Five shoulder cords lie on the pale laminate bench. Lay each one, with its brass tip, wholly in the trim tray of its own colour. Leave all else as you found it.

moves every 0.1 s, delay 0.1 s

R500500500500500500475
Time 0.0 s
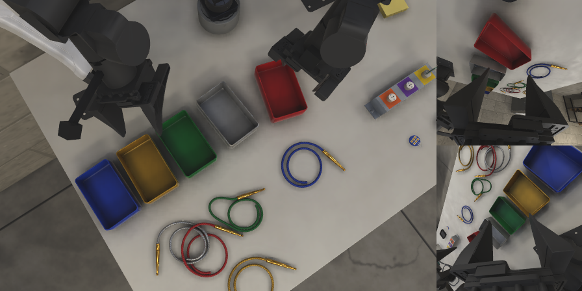C579 R467643285532585459407537505075 L542655316466590473572506431075

R509500500504503497500 L512496500499496500500
R523500500511507492482 L531489500497489501500
R542499501520513485500 L549482502495483501500
R563494501528519477500 L562477506493478502500
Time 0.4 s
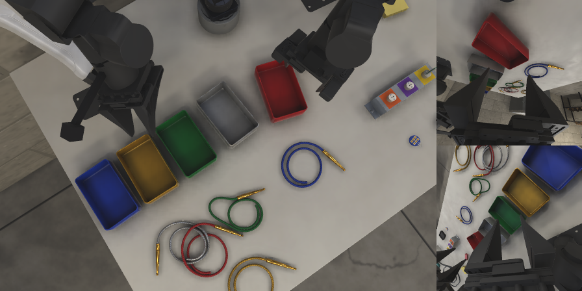C579 R469644285531587462407537508042 L545654315467590471575506434075

R578490501533525471500 L562477513493477501500
R586489502537528469500 L558481519494478501500
R590490503541529469500 L554486524495479500500
R592491505544529471500 L552489527496478500500
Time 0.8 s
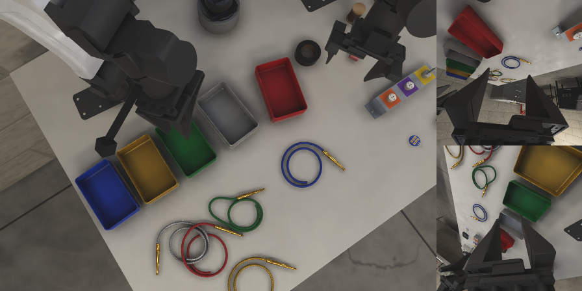C579 R487644285540589480419545537042 L564646316475585454589501454075

R593492505546528474500 L549490530496478500500
R594490507548527476500 L546491532496478500500
R594492507548525479500 L535494529497482500500
R592497506549523482500 L521499522
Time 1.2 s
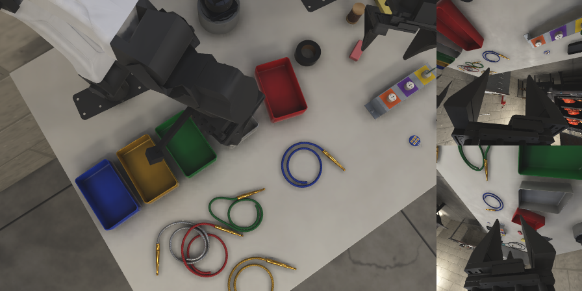C579 R511644285555583502442537572042 L580642322487581443597498476075

R582510506543519485500
R567527506535514489500
R551541505525510492500
R541550504517506493500
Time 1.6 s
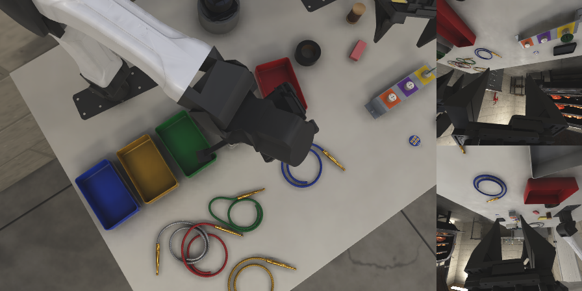C579 R533649285565573520459512590042 L584640325492580441598497482075

R533554502512504494500
R528555501509503496500
R523543499506502496500
R519525499
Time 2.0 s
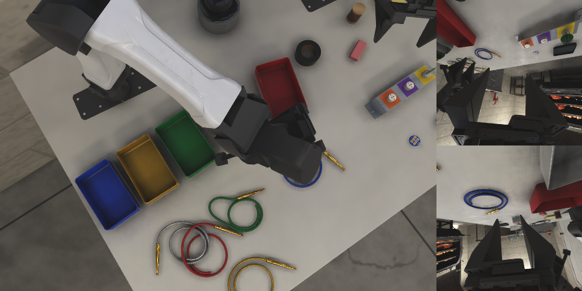C579 R540665286567569526463501593042 L584640325492580441598497482075

hold
hold
R507503503
R509512505501497499500
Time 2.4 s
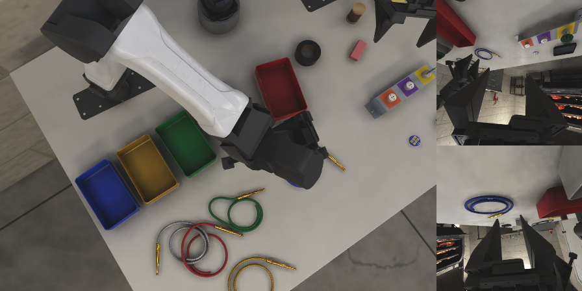C579 R544669284570567525464503593042 L584640325492580441598497482075

R513521506500494500500
R513529507
R511531506
R510525503
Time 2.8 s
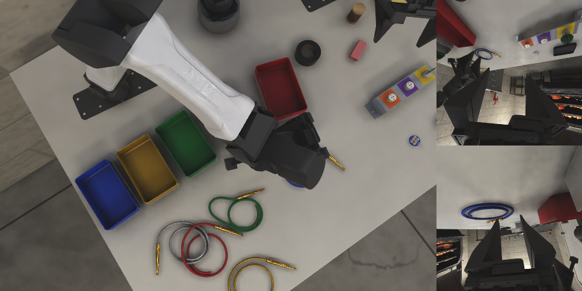C579 R545674285568568527462501593042 L584640325492580441598497482075

R509519501499497497487
R506518502
R503519504
R501519505
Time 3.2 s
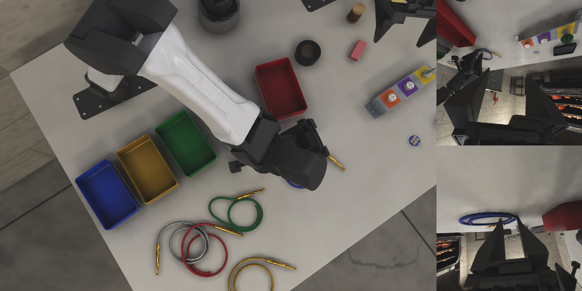C579 R547677285569567527462503592029 L584640325492580441598497482075

R501519505500497500471
hold
R499519506
hold
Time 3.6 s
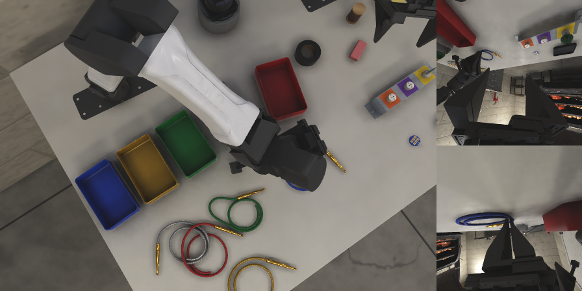C579 R548677285570566527461503592004 L584640325492580441598497482075

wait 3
R502513504500499501500
R507505502501500501500
R514494499501502501500
R522482495501504500500
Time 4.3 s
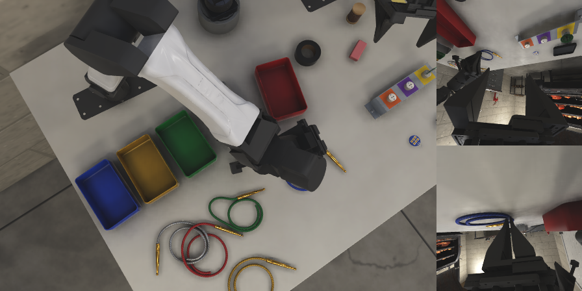C579 R548677285570566527461503592004 L584641325492580441598497483075

R532463489501506499500
R537448484502509499500
R539441480502511499500
R537442479504513501500
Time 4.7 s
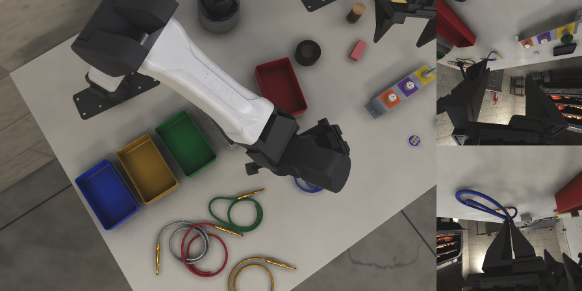C579 R558665281574563524465506593004 L584641325492580441598497483075

R529448482505515504500
R521453486506517506500
R507459489507520507500
R493464491507523507500
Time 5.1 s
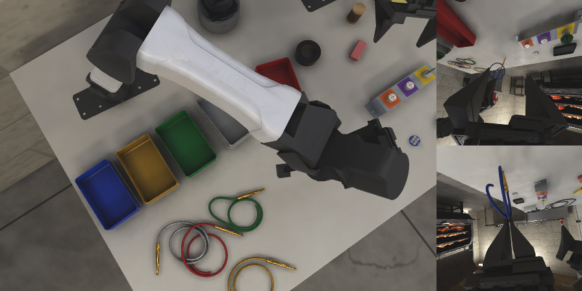C579 R570643274580558515476508597004 L584641325492580441598497482075

R475471492507525507500
R459476494507527506500
R442474496505527504500
R429473497503527502500
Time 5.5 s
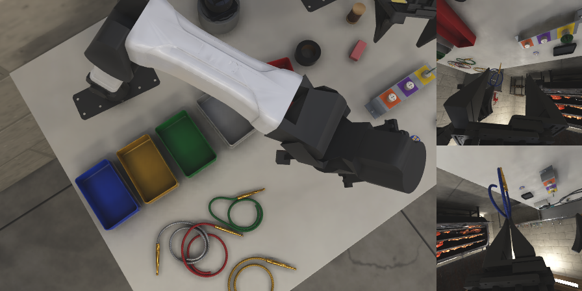C579 R565637272579562503495502600004 L584641325492580441598497483075

R422478494502527501500
R419487489502527501500
R419496487502526501500
R421500487502526501500
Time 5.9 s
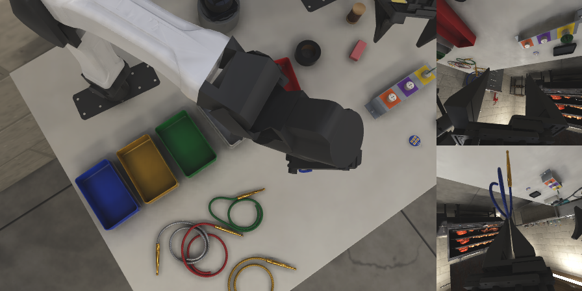C579 R540631271576564485520499598004 L584641325492580441598497483075

R422500488501525500500
R421499488501524500500
R419499489501524500500
R417501491502523501500
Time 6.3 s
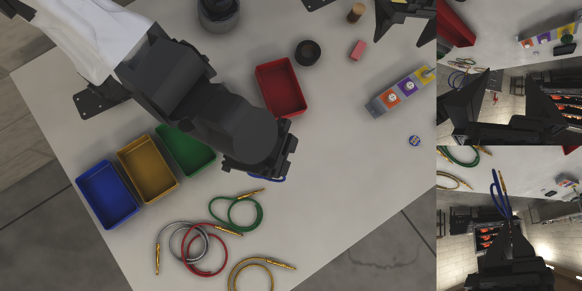C579 R520630268572564471539499592004 L584641325492580441598497483075

R416505494503523502500
R415507498504522503500
R416509501505522503500
R416509504505520503500
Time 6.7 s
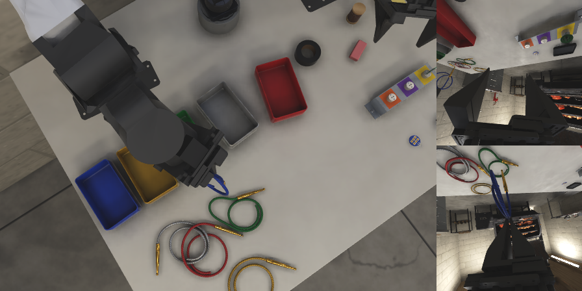C579 R496629264563563454559499581004 L584641325492580441598497483075

R418510506506518503500
R419511507506517503500
R422512507506515503500
R427513508506513502500
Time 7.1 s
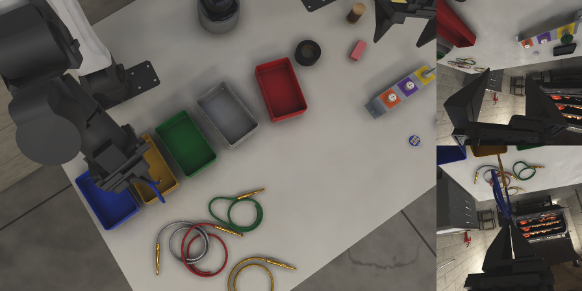C579 R470629261548564440578499563004 L584641325492580441598497483075

R435513509506510501500
R446511509505507500500
R460509508504503499500
R472506506503500499500
